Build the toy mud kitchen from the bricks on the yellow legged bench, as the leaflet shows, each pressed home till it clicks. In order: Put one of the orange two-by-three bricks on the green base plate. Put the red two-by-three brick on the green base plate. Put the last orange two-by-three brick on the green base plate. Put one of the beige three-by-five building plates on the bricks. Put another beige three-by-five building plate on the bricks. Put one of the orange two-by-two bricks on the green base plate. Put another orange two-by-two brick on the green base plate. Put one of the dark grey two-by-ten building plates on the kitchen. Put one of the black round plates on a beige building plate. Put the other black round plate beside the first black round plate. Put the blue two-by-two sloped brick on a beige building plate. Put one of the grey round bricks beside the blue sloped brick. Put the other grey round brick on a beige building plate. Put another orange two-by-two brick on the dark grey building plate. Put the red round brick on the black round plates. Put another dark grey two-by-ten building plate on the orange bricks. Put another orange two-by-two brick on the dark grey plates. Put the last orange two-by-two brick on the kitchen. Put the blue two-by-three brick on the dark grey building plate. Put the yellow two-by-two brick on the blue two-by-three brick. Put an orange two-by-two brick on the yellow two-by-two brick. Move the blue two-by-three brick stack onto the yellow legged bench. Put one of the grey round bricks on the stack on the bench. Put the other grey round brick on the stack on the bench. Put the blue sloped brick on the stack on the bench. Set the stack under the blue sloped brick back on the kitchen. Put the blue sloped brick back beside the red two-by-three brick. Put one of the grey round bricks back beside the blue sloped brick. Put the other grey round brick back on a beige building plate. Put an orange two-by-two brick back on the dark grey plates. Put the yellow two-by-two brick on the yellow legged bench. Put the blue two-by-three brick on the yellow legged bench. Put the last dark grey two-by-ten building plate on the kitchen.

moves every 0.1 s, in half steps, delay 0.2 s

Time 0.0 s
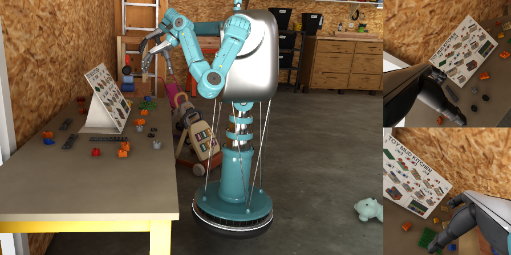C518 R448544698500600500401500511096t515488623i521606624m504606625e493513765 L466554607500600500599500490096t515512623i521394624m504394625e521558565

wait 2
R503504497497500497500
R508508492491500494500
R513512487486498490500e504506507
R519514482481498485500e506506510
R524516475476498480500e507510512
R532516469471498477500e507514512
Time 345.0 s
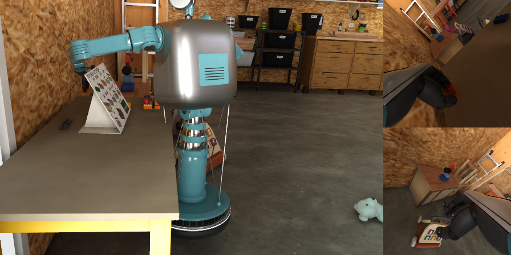C518 R504547817500600500449500586040t515519624i521574625m504574625e572546787 L350601725500600500503500400026t515473624i521432625m504432625e375538636

L571446554500560500500
L578448546500560500500
L585452537500560500500
L590456528500560498500
L593458520500558498500
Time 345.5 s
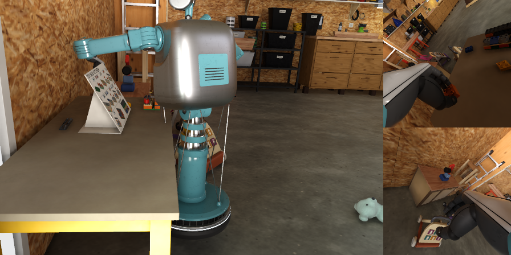C518 R504547817500600500449500586040t515519624i521574625m504574625e571546787 L367585740499600500450500414026t515473624i521432625m504432625e374537653

L594460513500558500500
L596460509500560500500e508484551
L595464505498558500500
L587466504498552500500
L569476502500542498500
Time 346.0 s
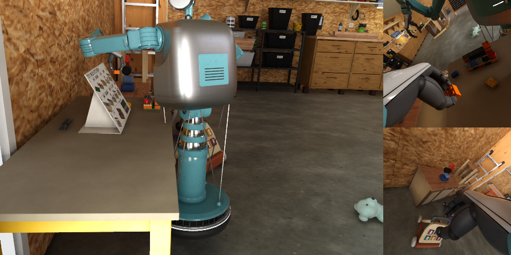C518 R504547817500600500449500586040t515519624i521574625m504574625e571546787 L392574745500600501412500453026t515473624i521432625m504432625e375535667

L546482501500528498500
L524492501500514498500
hold
hold
L500500500
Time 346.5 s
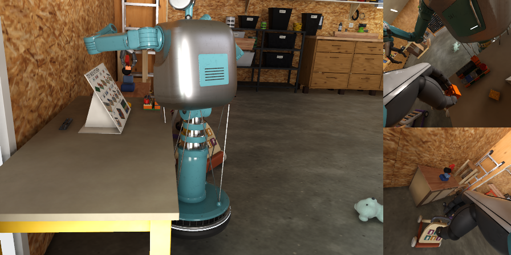C518 R504547817500600500449500586040t515519624i521574625m504574625e571546787 L408568746500600501401500484026t515473624i521432625m504432625e378533677

B499500500
B490499501
B476496501
B463494501
L506496495500500502500 B460494501
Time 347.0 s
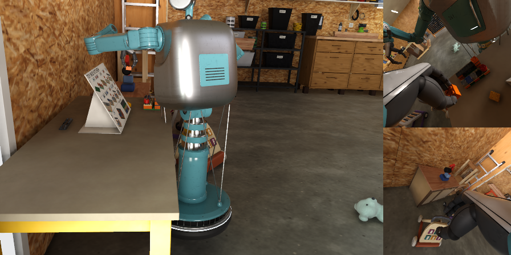C518 R505548815500600500449500586040t515519624i521574625m504574625e572546786 L409569744501600500401501484026t515473624i521432625m504432625e379534676

B467496501
B483498500
hold
hold
hold
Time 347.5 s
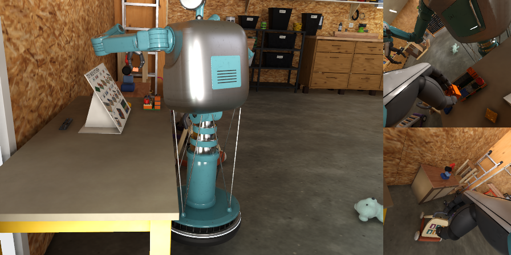C518 R517547803500600501449499586040t515519624i521574625m504574625e584546774 L421568731500600500401500484026t515473624i521432625m504432625e391533663

hold
Lt501479493
hold
hold
hold
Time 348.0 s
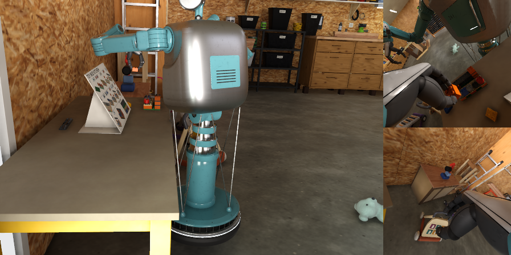C518 R516547804500600500449500586040t515519624i521574625m504574625e583546774 L420568732500600500401500484026t515473624i521432625m504432625e391533663

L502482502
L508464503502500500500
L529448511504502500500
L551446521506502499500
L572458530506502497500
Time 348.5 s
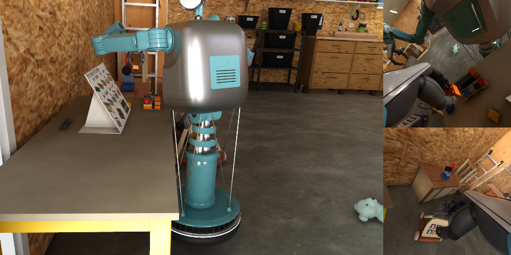C518 R516547804500600500449500586040t515519624i521574625m504574625e583546774 L421563733500600501401500484025t515472624i521432625m504432625e391532664

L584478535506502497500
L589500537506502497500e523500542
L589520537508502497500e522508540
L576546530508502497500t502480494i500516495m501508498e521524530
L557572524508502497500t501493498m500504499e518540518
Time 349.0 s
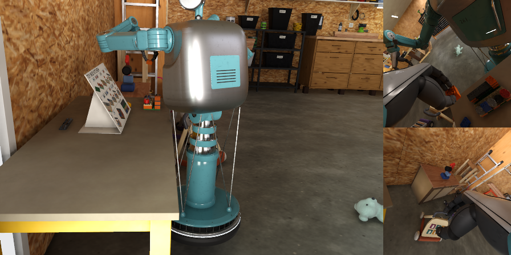C518 R516547804500600500449500586040t515519624i521574625m504574625e583546774 L442557742502600506401502486009t515462621i521441623m504436624e395530674

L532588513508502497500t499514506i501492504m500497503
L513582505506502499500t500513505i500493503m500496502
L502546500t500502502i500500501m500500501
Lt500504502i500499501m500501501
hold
